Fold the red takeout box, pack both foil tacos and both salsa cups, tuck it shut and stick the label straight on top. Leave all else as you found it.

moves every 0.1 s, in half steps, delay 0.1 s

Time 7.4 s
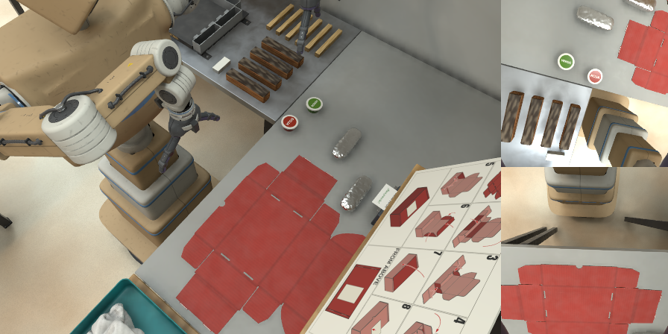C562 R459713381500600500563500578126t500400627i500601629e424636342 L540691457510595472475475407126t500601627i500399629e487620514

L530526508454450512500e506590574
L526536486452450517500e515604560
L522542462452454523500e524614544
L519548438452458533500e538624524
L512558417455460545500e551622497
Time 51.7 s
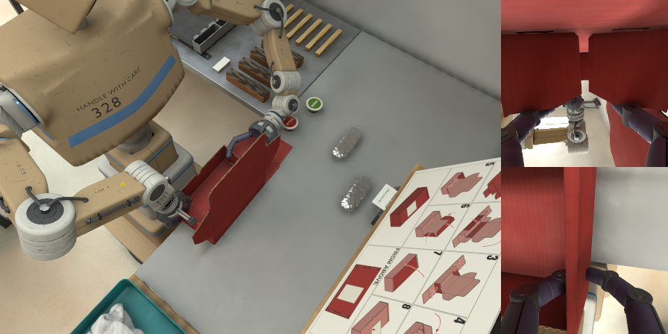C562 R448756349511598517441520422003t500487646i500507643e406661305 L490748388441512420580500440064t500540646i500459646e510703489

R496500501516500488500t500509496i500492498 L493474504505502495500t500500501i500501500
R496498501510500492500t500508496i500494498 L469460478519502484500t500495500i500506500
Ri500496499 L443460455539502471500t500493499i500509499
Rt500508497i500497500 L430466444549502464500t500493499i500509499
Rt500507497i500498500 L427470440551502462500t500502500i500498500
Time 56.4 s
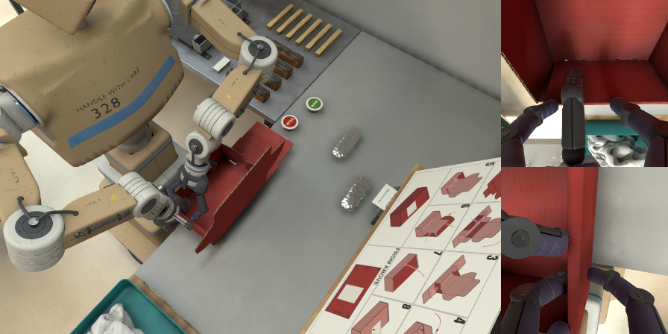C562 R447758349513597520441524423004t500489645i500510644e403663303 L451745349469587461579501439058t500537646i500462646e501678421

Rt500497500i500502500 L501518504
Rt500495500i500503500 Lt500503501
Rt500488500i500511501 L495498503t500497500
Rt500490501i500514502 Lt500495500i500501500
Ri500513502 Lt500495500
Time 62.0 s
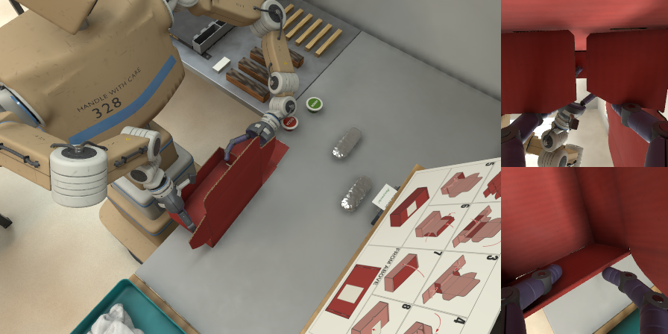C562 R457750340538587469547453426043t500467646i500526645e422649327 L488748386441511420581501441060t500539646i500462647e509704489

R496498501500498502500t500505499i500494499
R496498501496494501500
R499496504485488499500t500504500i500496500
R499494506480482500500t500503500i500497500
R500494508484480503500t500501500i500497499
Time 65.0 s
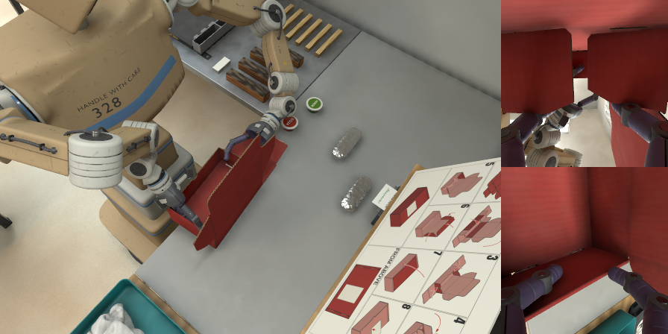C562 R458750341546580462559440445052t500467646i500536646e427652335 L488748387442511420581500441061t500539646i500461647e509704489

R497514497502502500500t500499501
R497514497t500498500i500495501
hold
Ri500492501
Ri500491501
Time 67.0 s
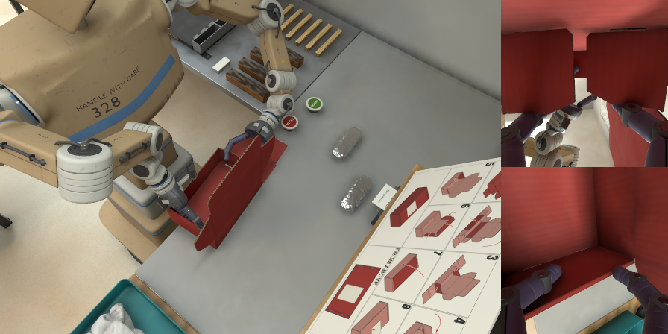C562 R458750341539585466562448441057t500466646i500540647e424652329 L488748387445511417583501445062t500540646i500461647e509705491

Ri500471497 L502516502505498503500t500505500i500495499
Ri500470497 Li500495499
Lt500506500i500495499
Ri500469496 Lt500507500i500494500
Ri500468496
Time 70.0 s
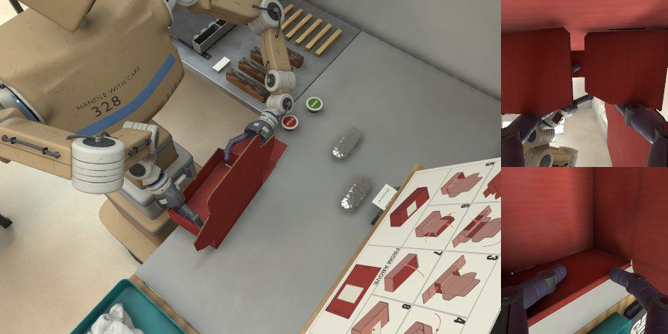C562 R458751341548579462561439450048t500471646i500536644e427655334 L488748387446511417584500445066t500544646i500461647e509704491

Rt500492501i500489504 Li500499500
Rt500491500 Li500499500
R494520493508502508500t500491501i500485503
R497518497511510504500t500491501i500483502 Li500499500
R498514500515516501500t500492501i500482501 Lt500499500
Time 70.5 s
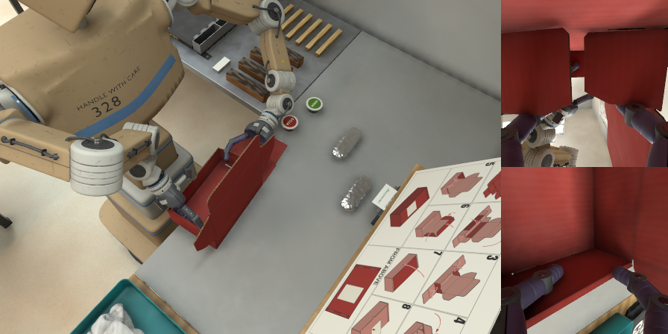C562 R459751341548579462560439448059t500465646i500540648e427655333 L488748387446511417584500445068t500544646i500459647e509704491

R498510502515516501500t500495500i500480499
R498502500515514505500i500478498
R496482499520514518500t500500499i500477497
R494470499524512525500t500503500i500477497
R497478503518508516500t500505500i500481496
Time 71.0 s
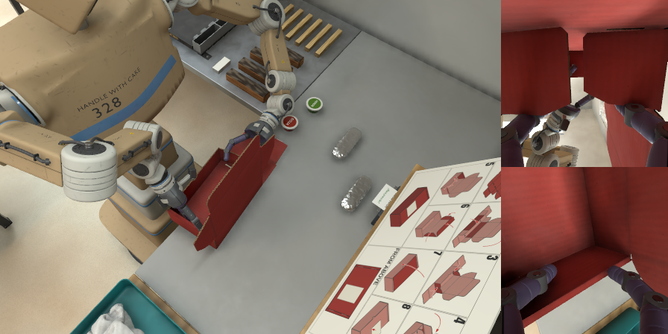C562 R458748341537587467556451434048t500461646i500526648e423650327 L488748386446511417584500445068t500543646i500458647e509704491

Ri500491497
Rt500503500i500505500
Ri500510501
Ri500513501
Ri500510501
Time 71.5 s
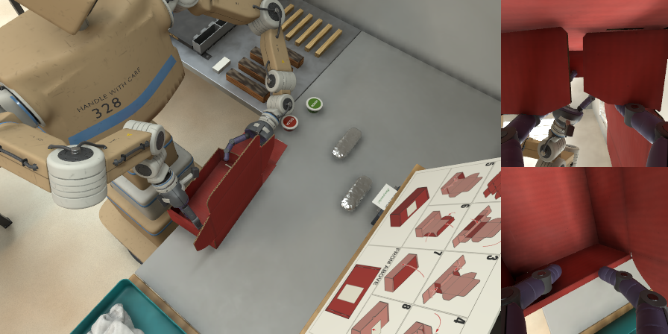C562 R458747342534589470557455431045t500466646i500527646e422649326 L488748386446511417584500445068t500543646i500458647e509704491

R496498499i500506500
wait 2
R498498498i500501500
hold
Rt500498500i500503500
R493492497518524498500t500496500i500505500
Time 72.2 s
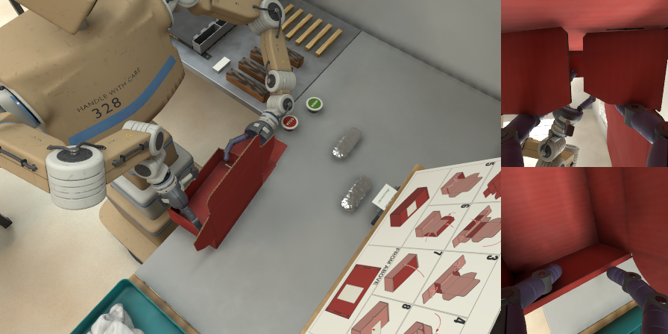C562 R458747342534589470557455431051t500466646i500534647e422649326 L488748386446511417584500445068t500543646i500458647e509704491

R489482496542556497500t500496500
R487476495556576496500 L493506506505500505500i500499500
R487478495554580496500 L492486510504500501500t500501500
R489482496548584495500 L496476536515500493500t500501500i500497500
R489486498542588495500 L503472567529500483500t500497500i500502500
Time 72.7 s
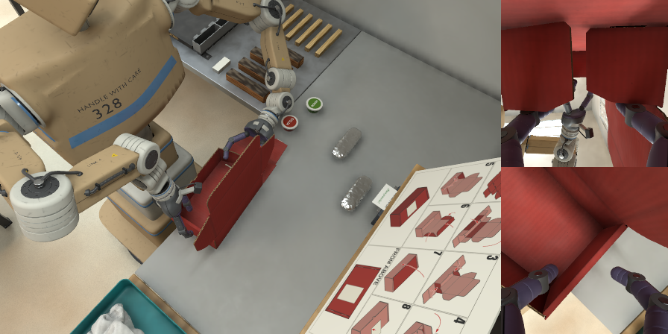C562 R456742341525596492497492400059t500462646i500538646e409649310 L488746390446517417584500446070t500544646i500457647e509700496

R489490498538592496500 L507480587540500477500t500495500i500505500
R489494498534592498500e476514477 L509490588541500474500t500495500
R495496495534592505500e482512482 L515502585543502474500t500495500i500505500
R499498496533592509500 L517516578543502474500t500495500i500505500
R501500496534594513500 L519528576545502472500t500497500
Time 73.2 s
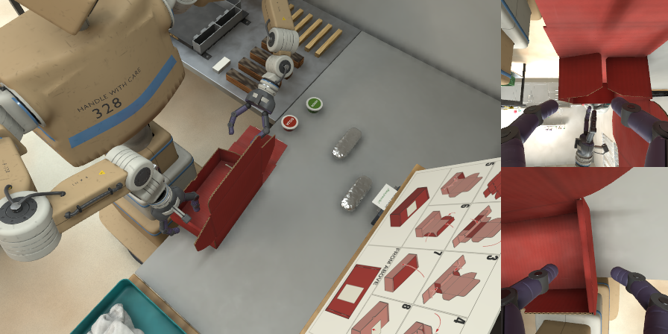C562 R454741341522597503422520440059t500462646i500538646e403653304 L492747413456558431584501446056t500537646i500464647e509681511

R501502494534594513500 L519534576547502471500t500499500i500501500
R501504494530592516500 L518536574545500472500t500496500i500506499
R503506495529594518500 L518538574545500472500t500499500i500501500
R503506495525592519500 L517534566541502474500
R503508493523590521500 L515530556538502477500
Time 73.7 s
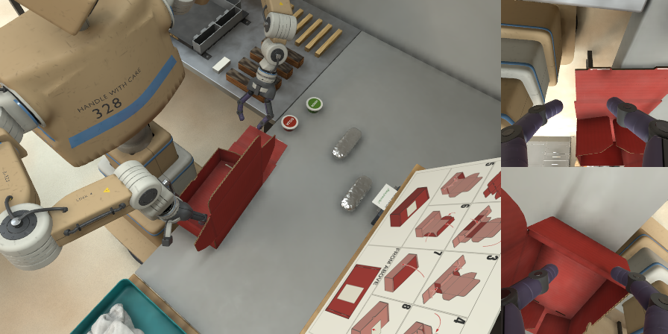C562 R455742340515598515404510528059t500462646i500538646e401660302 L498757433475588461584500446050t500534646i500467646e509677512

R501516496518564515500e500520500 L511520539527500484500
R500528498508528507500e501518504
R496522501 L498500502
R496520501
R496520501
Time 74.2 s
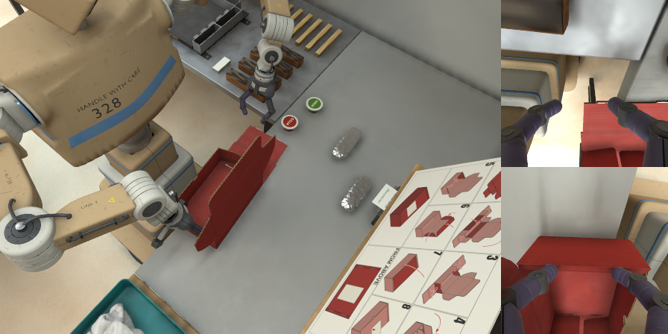C562 R456745339513597519416501555060t500462646i500538645e401663302 L500760439481594471584500446051t500534646i500467647e510678510

R496520501500500500500i500499502
hold
Rt500499501i500499503
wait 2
Ri500499503 L496498499
L495498497
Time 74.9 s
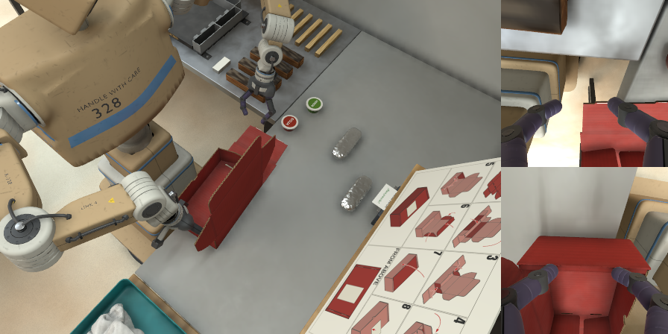C562 R456745339513597519416500555060t500462646i500539646e401663302 L500760439481594471584500446051t500534646i500467647e510678510

hold
hold
L498536498
Rt500498501 L495570497500502500500
L492558490
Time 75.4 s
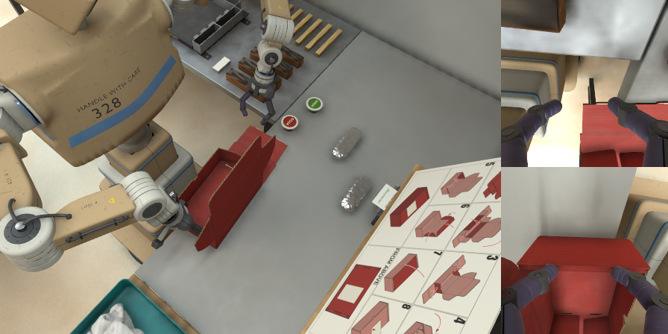C562 R456745339512597520416500555060t500462646i500538646e401663302 L500766438481594471584501446051t500534646i500466647e511682508

L486522483
L488476484
L491436488
L489416486500506498500e511466493
L485412479497516495500e515466484
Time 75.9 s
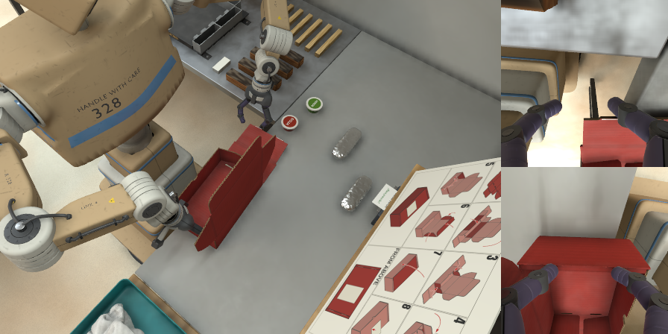C562 R456744339512597519416500555060t500462646i500538646e401662302 L498763435481594471584500445051t500534646i500466647e512680506

Rt500498500 L481414469496532491500
L477418460493544487500
L475428452491552486500e527468447
Ri500499503 L473436443488560484500e530452432
L471446433487568480500e529448418
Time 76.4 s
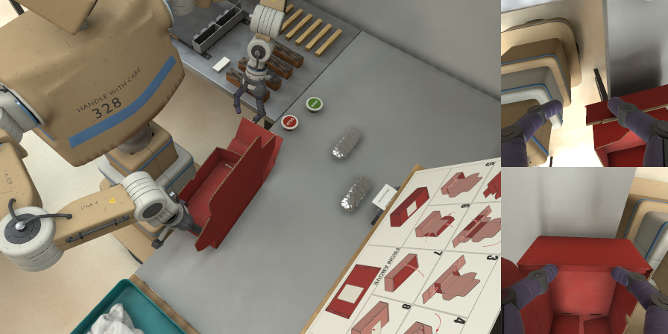C562 R456745339512597520416499555060t500461646i500538646e401663302 L493742425482594471559487420051t500534646i500466647e519671494

L472460428485570481500e524462415
L472474422478572482500t500501501
L474488422474570483500
L479496425477570480500
Ri500500502 L485504434487566476500
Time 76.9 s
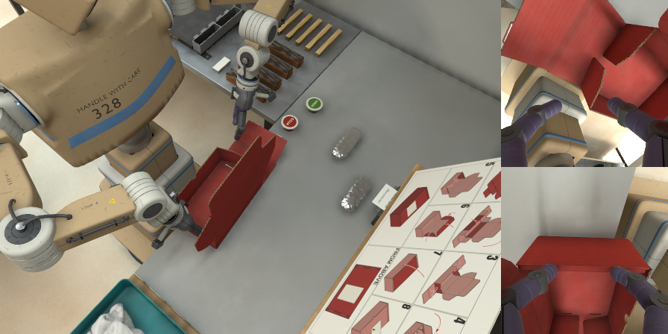C562 R456744339512597520416499555060t500461646i500538647e402663302 L486735405478592468494466406052t500535647i500466647e522667473

Rt500499501 L492518444489556478500t500500499
L493530452490546482500t500499499i500501500
L492540465495532487500t500495499i500506499
L490542475502518491500t500496500i500504500
L493538487511506493500t500496500i500507499
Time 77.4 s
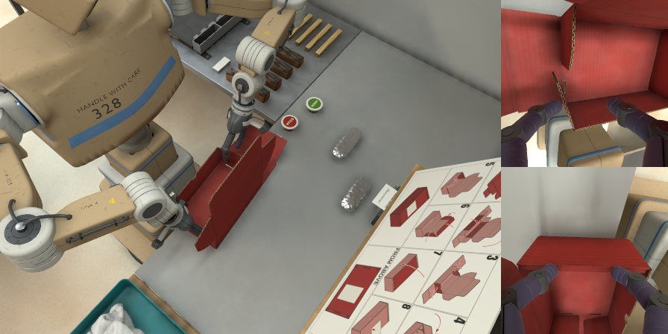C562 R456744339512597520416499555060t500462646i500538647e401663302 L483743392480594471450465421046t500532646i500469646e521671458

L495534497514500491500i500501501
L494534501518500488500t500496500i500500502e486490448
L493530504520498487500t500501500i500492504e483478442
L495530503520498487500t500498500e478478439
L495532503520498487500t500500501e474482436
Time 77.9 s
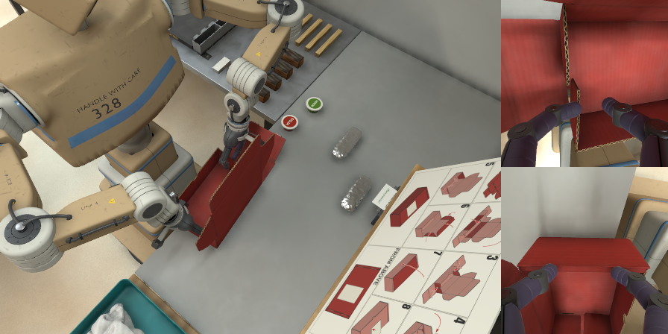C562 R456744339512597520416499555060t500461646i500538647e401663302 L483749390489598485447481418018t500529646i500493637e517667443

L497532505520500489500t500497500e470484441
L499530506518500490500t500496500i500483508e473494451
Rt500499500i500501501 L501516504512498491500t500497499i500502501e478490464
L501514506508498492500t500496500i500504500e484494473
L503510503507500492500t500497499i500504499e485492477
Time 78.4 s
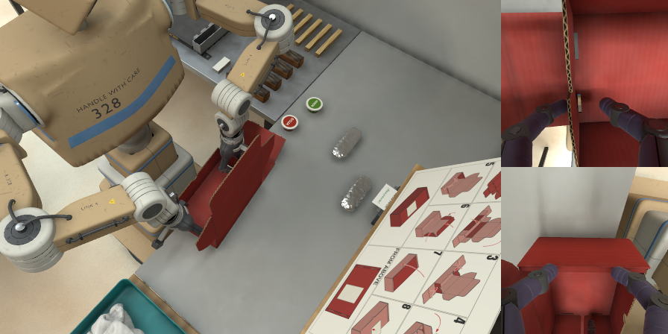C562 R456745339512597520416499555060t500461646i500538646e401662302 L483756391497600500446499416030t500524646i500477647e510664431

Ri500500502 L501510506507500494500t500493498i500509497e486496483
L501504506t500489497i500515495e495496487
Lt500498501i500502501
L501498504t500500502i500499503
Ri500500503 Lt500500502i500499503
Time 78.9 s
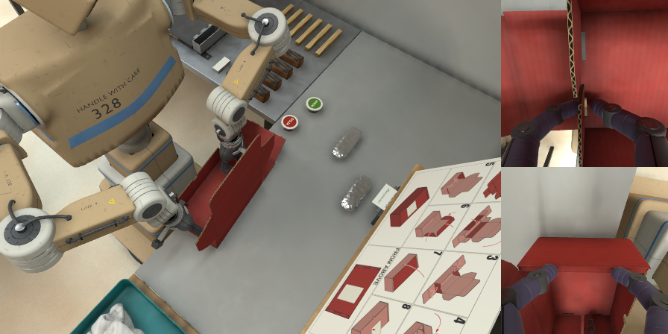C562 R456745339513597520417500555060t500461646i500538646e401663302 L484758392501600504446504416013t500516645i500487645e509663429

Lt500497501i500503501
Lt500496500i500505500
Lt500495500i500505500
Lt500495500i500505500
Lt500495500i500505500
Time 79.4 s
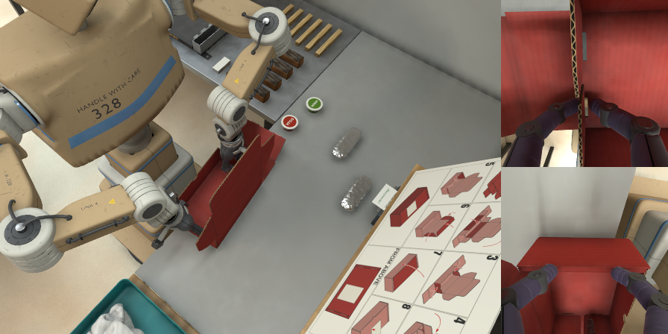C562 R456745339512597520416499555060t500461646i500538646e401663302 L484758392501600504446504416005t500512646i500490647e509663429

Lt500495500i500506500
L498498498t500505500i500495500
Rt500500501 L488500484493498504500t500519499i500480498
L478502466484496510500t500530498i500468497
L470498459480498513500t500520499i500478499
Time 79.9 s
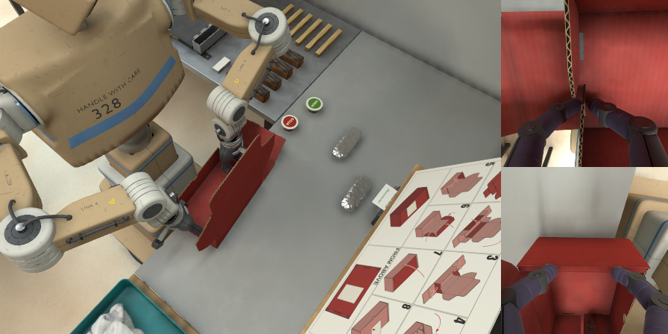C562 R456745339512597520416499555060t500461646i500538646e401663302 L482758390499600500447499415023t500521646i500481646e509664429

L465496461480500513500t500508500i500490500
L456494475482500512500
L447494493484500510500i500501501
L448494505485500507500i500502501
Rt500499500 L455492510489500507500
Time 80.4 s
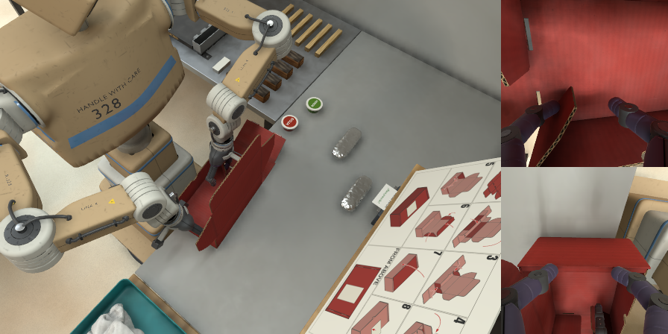C562 R456744339512597520417499555060t500462646i500538646e401663302 L470758383488598484448480417054t500535646i500465647e511668432

L483468508491500506500i500502500
L513438505493500506500
L534420517495500505500
L545418535497496505500
L546448557500474510500
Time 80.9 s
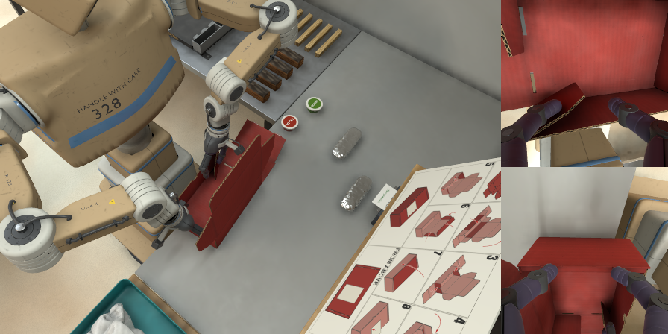C562 R456745339512597520416499555060t500461646i500538646e401663302 L472744386484596476450471418052t500535646i500466647e517659444

L544484576504448520500
L540504587507434523500i500499500e524514618
L538508590509430523500e514512620
L538508588510430525500
L538510588510432525500
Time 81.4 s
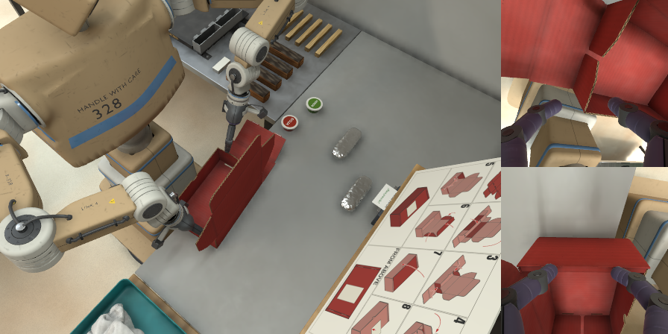C562 R456745339512597520416499555060t500461646i500538647e401663302 L483741407481594471503471404052t500535646i500466647e522662476

L540514587510434525500
L540518589512434524500
Ri500501502 L543524593512432526500
L540530587512436524500
L531544567511448520500
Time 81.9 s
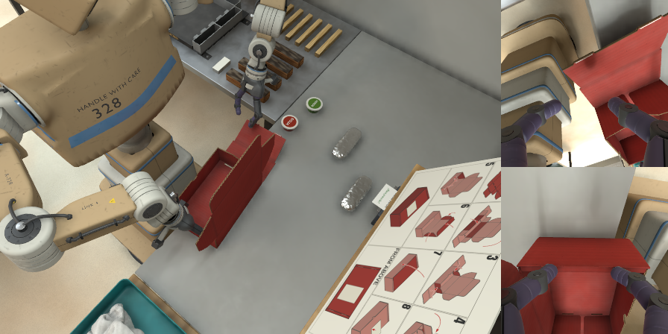C562 R456745339512597520416499555060t500461646i500538646e401663302 L495747431479592466564487425052t500535646i500466647e512668509

L519556541509462514500
L508538517506480507500
Rt500501500 L501512506502492502500
hold
L498498498
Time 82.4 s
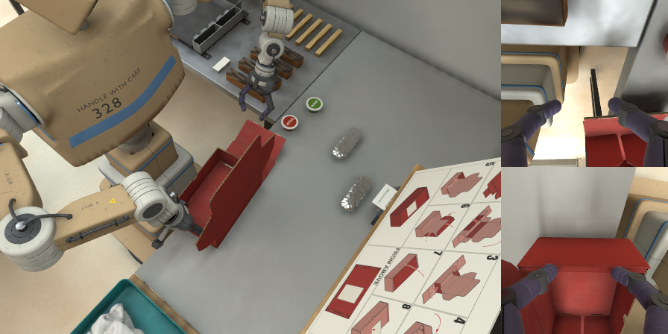C562 R456745339512597520417499555060t500461646i500538646e401663302 L499756439478591466582498442052t500535646i500466647e509670513

Rt500500501 L497502497
L492526492492504502500
L484550485485508505500
L481544478475514506500
L481520471464520506500
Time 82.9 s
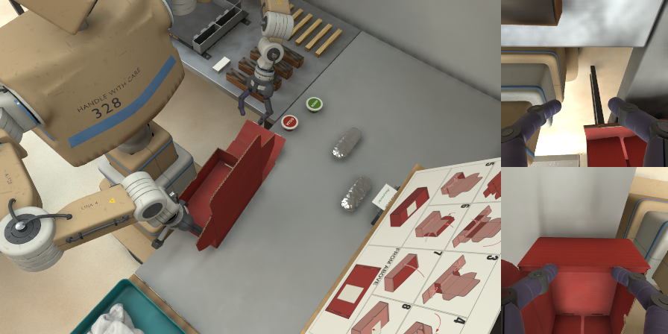C562 R456745339512597520417499555060t500462646i500538646e401663302 L497763437474588460579496439052t500535646i500466647e510674512

L481492469460524503500
L483474469457524501500
L482466465464524494500
L479464460472526486500e507494492
L475462452485530477500
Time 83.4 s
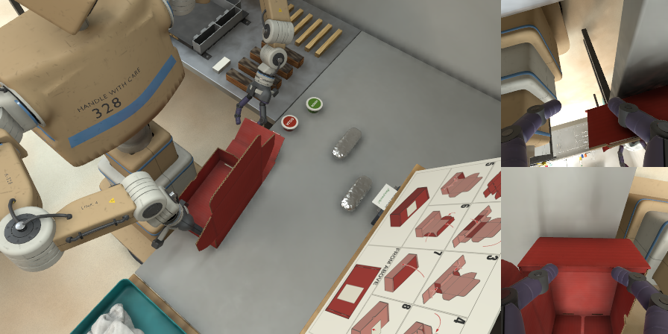C562 R456745339512597520417500555060t500462646i500538646e401663302 L492759427463571441564473428052t500535646i500466647e509675513

Ri500500503 L478460446495534468500
L476456440503538460500t500500501
Rt500499500 L475452436510542455500
L476452430514548452500t500502501
L477454425514554452500
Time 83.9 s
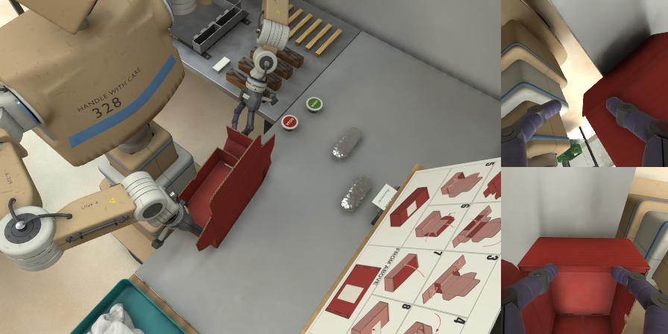C562 R456744339512597520417499555060t500461646i500538647e401663302 L487748413470583453523458412050t500533646i500466647e519669492

L482462430509558457500t500503501
L487470439504558462500t500503500e505446374
L492484446498554472500t500503500e496464407
Ri500501502 L495496452493548479500
L497502470495530489500
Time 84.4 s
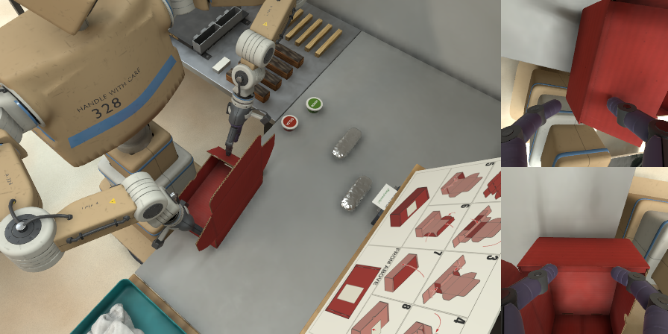C562 R456744339512597520417499555060t500461646i500538647e402663302 L483741396480593468463463415051t500534646i500466647e522659463

hold
L498500498500502498500
hold
Ri500501502 Lt500497500i500504500
Rt500501500 L494508493502502500500i500505499
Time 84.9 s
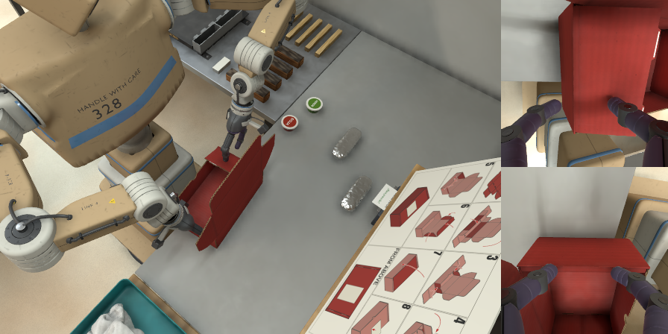C562 R456745339512597520417499555060t500461646i500538647e401663302 L483742394480593468454463419052t500534646i500466647e521659461

L490520484507506496500t500492499i500512498
L491530486513506493500t500486497i500519495
L495530495514504491500i500515496
L498528498516500488500t500501501i500495502
L495526497518500488500t500504502i500495503
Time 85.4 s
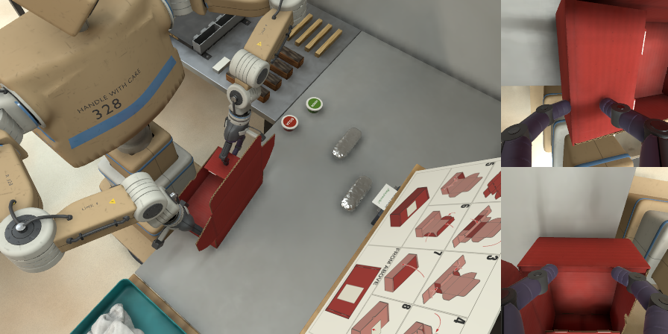C562 R456745339512597520417499555060t500461646i500538646e401663302 L482748392484596478449473418027t500523644i500479643e519660448

L495524497520500487500i500494503
L498522498522500487500i500498501
L498520500520500487500t500497500i500505499
L498518502516500488500t500494499i500509498
L501518504512500491500i500508498
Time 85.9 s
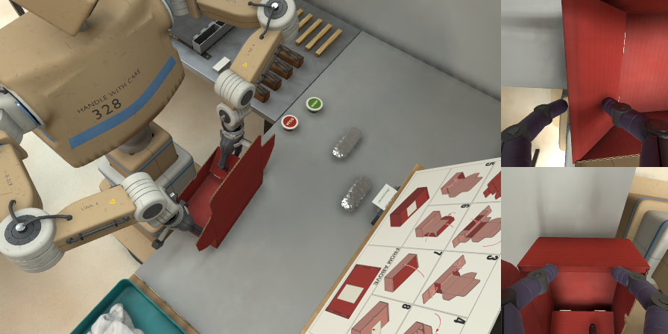C562 R456745339512597520417499555060t500461646i500538646e402663302 L482754391495600495447493415034t500526646i500476646e512660434

Rt500500501 L503518505511498493500t500495499i500507498
L503516505509498494500i500506499
L501512506507500494500t500495499i500506499
L502508508505500497500t500494499i500506499
L502504508t500494499i500507499
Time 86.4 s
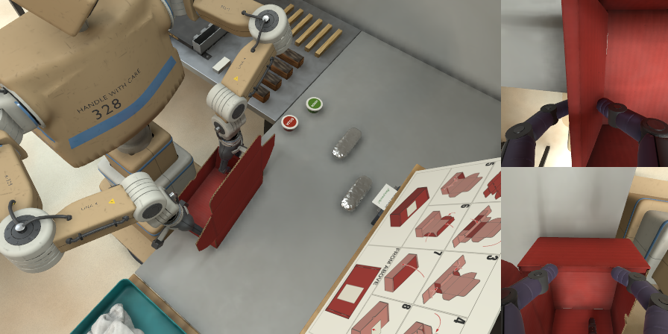C562 R456745339512597520417499555060t500461646i500538646e401663302 L483758392500600503448503415021t500520645i500483645e509662429

Lt500493499i500508498
Lt500491498i500509498
Lt500490497i500509497
Lt500490497i500511496
Lt500489496i500512495
L501500506497500503500t500488496i500513495
L504498507491500504500i500514495
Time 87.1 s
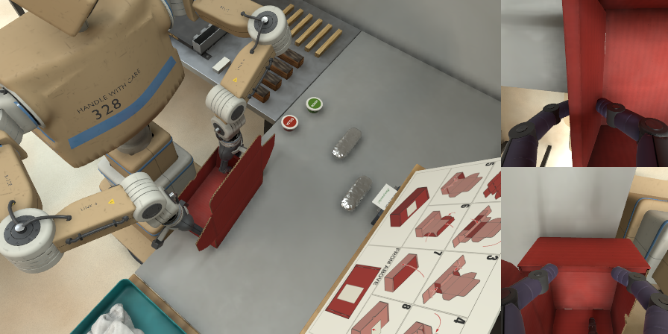C562 R456745339513597520417499555060t500462646i500538646e401663302 L483758392499600502448502415018t500520645i500484645e509662430

Rt500500499 L504498507491500506500t500486495i500517493
L502496508491500506500t500485495i500517493
L501496506493500504500t500483494i500518493
hold
Rt500500501 L501498504498500500500t500481492i500519492
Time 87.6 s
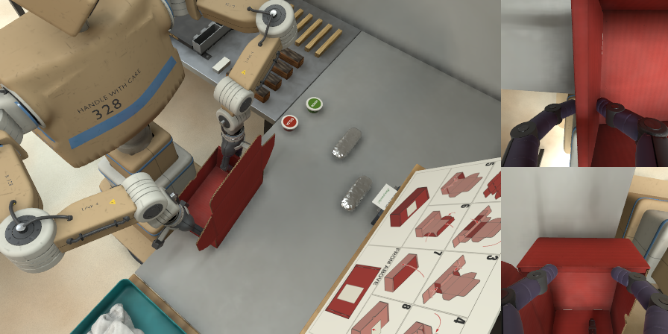C562 R456745339512597521417498555060t500461645i500538646e402663302 L483758393496600495448494415017t500520646i500486645e513662435

Lt500480492i500520491
Lt500479491i500521490
Li500522489
Lt500478490i500523489
L501498504497500503500t500477490i500524488
